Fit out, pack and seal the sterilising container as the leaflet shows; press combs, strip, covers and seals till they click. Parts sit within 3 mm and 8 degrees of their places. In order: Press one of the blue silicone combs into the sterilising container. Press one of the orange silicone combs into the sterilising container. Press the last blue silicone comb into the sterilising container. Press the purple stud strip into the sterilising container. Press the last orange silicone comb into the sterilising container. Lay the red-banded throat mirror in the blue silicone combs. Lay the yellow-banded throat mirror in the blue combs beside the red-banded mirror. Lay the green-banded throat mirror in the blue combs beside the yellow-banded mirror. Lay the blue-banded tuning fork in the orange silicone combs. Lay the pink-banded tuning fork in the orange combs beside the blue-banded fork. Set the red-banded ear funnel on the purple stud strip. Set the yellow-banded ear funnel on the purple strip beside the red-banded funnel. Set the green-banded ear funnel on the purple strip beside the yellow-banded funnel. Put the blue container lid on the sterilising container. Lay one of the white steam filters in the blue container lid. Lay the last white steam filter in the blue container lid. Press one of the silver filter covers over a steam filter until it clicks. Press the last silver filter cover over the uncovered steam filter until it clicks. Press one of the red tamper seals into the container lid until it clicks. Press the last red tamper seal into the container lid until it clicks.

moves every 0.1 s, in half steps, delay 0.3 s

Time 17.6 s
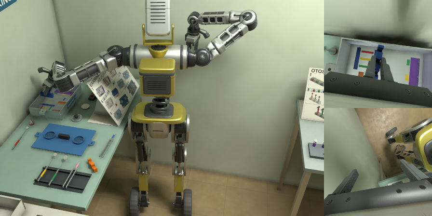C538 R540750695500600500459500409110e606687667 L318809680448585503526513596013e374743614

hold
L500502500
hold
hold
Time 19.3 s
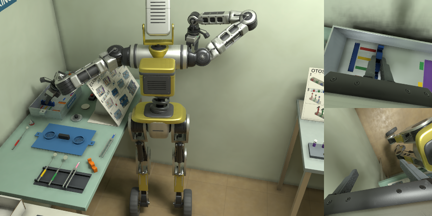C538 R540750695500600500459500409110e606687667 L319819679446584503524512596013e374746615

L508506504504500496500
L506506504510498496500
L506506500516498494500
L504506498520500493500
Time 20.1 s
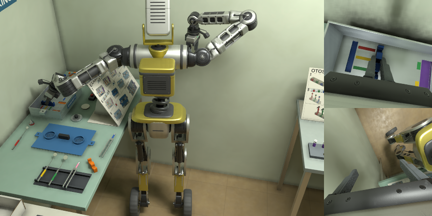C538 R540750695500600500459500409110e606687667 L319820679451586512525500597013e376746612

L504526500500500496500
L504530500
hold
hold
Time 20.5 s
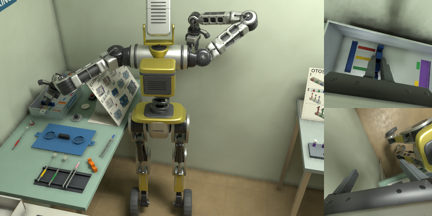C538 R540750695500600500459500409110e606687667 L319820679450586512525500597013e375745613

hold
L504514500500500498500
L502502500500500500500
L502500500
L502500500500500500511
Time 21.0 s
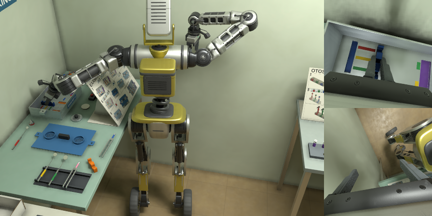C538 R540750695500600500459500409110e606687667 L319820679450586512525500597013e375745613

hold
hold
hold
L498496500
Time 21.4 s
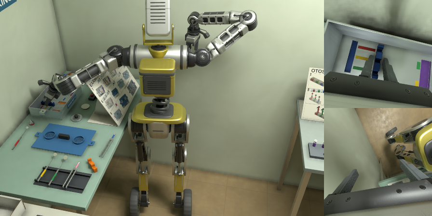C538 R540750695500600500459500409110e606687667 L319820679450586512525500597024e375745612

L500476500
L502454504
L507432518500500498500
L511422538502500494518e490482508
L520434565502498492500
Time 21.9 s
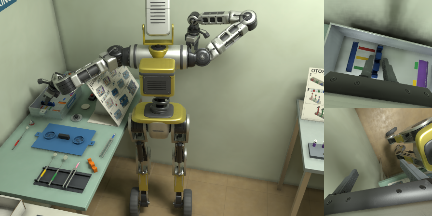C538 R540750695500600500459500409110e606687667 L319815679450586512525500597024e376742611

L527456587502496490500
L531480601502496488500
L533498603502496486500e461496587
L535508603502496486500e467496589
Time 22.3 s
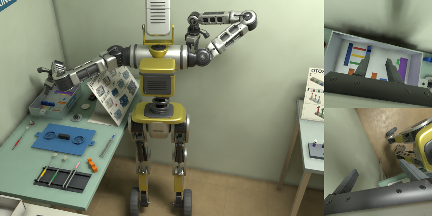C538 R540750695500600500459500409110e606687667 L323802692455588513523498597042e371739618

L535512605504498486500e471486595
L533514605504498486500
L531514605502496486500
L533512605502496486500
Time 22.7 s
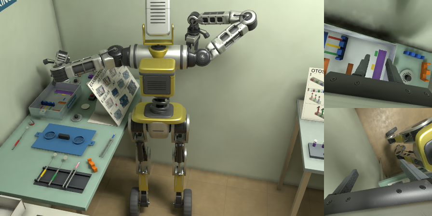C538 R540750695500600500459500409110e606687667 L331803714464592513520494598042e363737637

L535514605502496486500
L535514603504498488500
Re500500500 L535512603504498488500e523486607
L533512599502498488500e533500601
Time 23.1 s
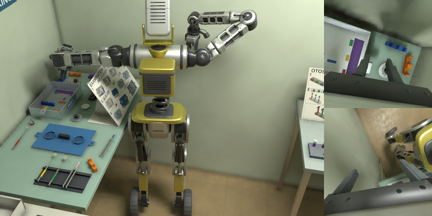C538 R540750695500600500459500409110e606687667 L338806736473595513517491598042e362729661

L533516589502496486500
L524510571502498490500
L515510546502498494500
L507506522
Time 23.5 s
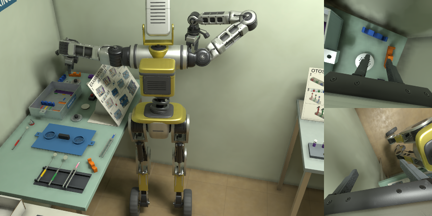C538 R540750695500600500459500409110e606687667 L345809757482597514513489598042e368727684

hold
hold
hold
hold
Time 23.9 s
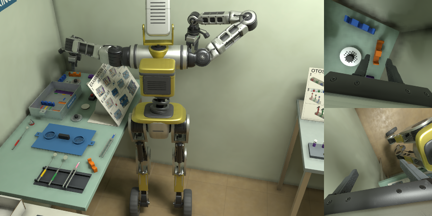C538 R540750695500600500459500409110e606687667 L347810763484598514512488598042e371729690

hold
L498498500
hold
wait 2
L496518502
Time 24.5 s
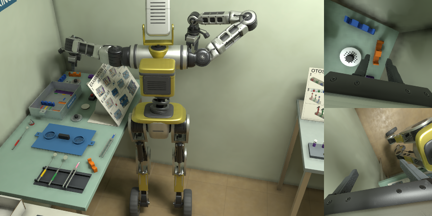C538 R540750695500600500459500409110e606687667 L347810763484598514512487598042e371729690

L494534506
L494548508498500500500
L492550508
L494542506
L496528504
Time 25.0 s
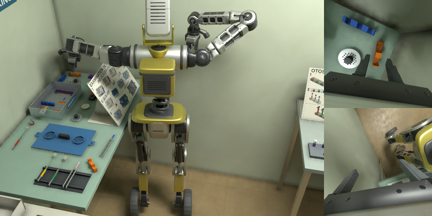C538 R540750695500600500459500409110e606687667 L346814764484598514512488598042e373732694

L498514502
hold
hold
L500500500500498500460
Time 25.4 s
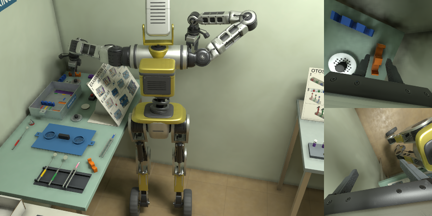C538 R540750695500600500459500409110e606687667 L345822765484598514512488599042e376736697

L500500500500498500460
L500500500500500500472
hold
hold
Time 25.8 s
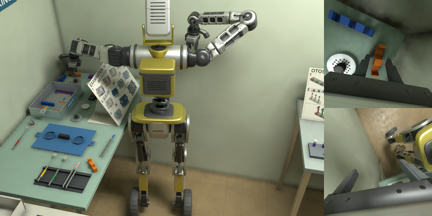C538 R540750695500600500459500409110e606687667 L344822765484598514511488599018e376736697

hold
L500482500
L500458498
L498430490
L499414480498500500500
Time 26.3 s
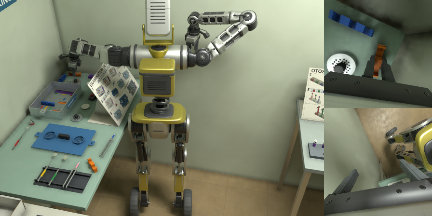C538 R540750695500600500459500409110e606687667 L345822765484598514511488599018e376736697

L499412458496502502500
L498422436494504502500
L497446412494504502500
L499470398492504502500
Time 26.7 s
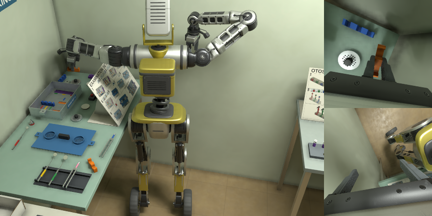C538 R540750695500600500459500409110e606687667 L344807762484598513512489599018e369727687

L499496390492504502500
L497514390490506502500
L497526390490506502500
L497530390490504502500
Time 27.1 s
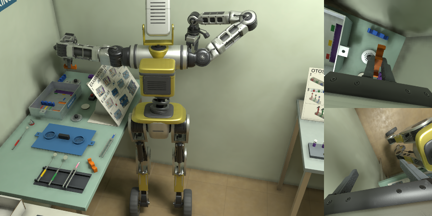C538 R540750695500600500459500409110e606687667 L344797743482598509515493599018e362727665

L497532390490504502500e505522410
L499532392492506502500e511522412
L499534392492506502500e517516411
L497532392492504502500e521508417
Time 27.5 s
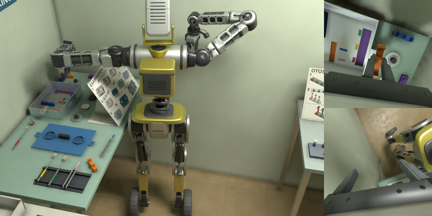C538 R540750695500600500459500409110e606687667 L343802719480598503518500598018e362732645

L497532396492504502500e526508421
L499532404492504502500e526502431
L500532428494502500500e519498455
L499530454496502500500e511500476
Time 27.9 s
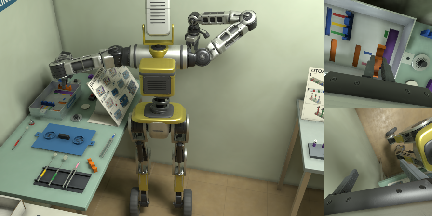C538 R540750695500600500459500409110e606687667 L343809697478598499522506597017e366734627

L497520478
L500510490498500500500
hold
hold
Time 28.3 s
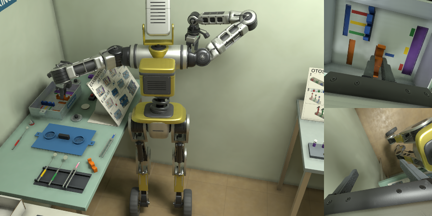C538 R540750695500600500459500409110e606687667 L342815683477597496524510597017e369734620

hold
hold
L502506502
L502514502
L502518502
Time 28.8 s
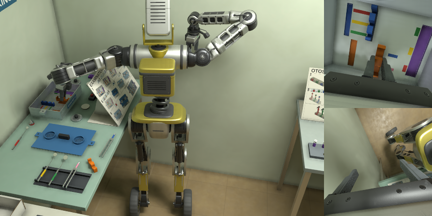C538 R540750695500600500459500409110e606687667 L343816682477597495524511597017e369734620

L500516500
L502512500
L506508500
L510506498
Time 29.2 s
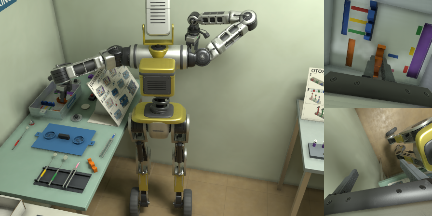C538 R540750695500600500459500409110e606687667 L343819683477597495524511597017e368735622

L512506496
L510506498500500496500
L506508498498500492500
L508508502
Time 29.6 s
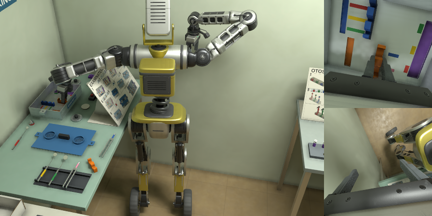C538 R540750695500600500459500409110e606687667 L344820683477597495524510596017e368734622

L508506504500500496500
L508506506504500496500
L506506504508500494500
L506504502514500494500
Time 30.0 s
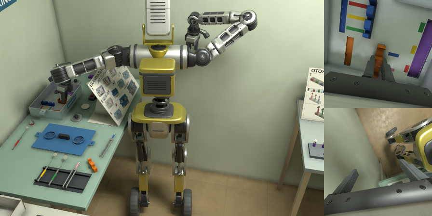C538 R540750695500600500459500409110e606687667 L344820683479598494524511596017e368734623

L504504500518500493500
L504506502e511510480
L504510502e504508494
L504516502e500508502
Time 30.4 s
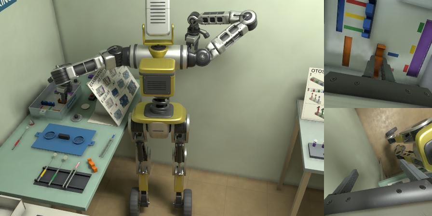C538 R540750695500600500459500409110e606687667 L344821683482598502524502597017e370735619

L504520502
L504524502
L504528502
L506526502502500496500
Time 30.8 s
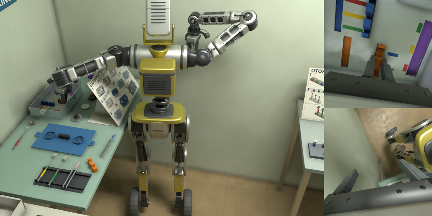C538 R540750695500600500459500409110e606687667 L344821683482598504524501597017e370736618

hold
hold
L502514502500500498500
L500502502500500500500
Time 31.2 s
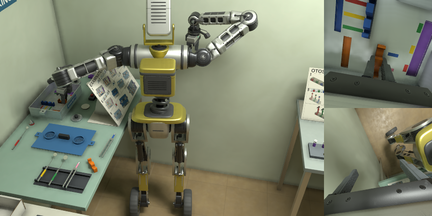C538 R540750694500600500459500409110e606687667 L344821683482598504524501597017e370736618

L500500502
L500500502500500500511
hold
hold
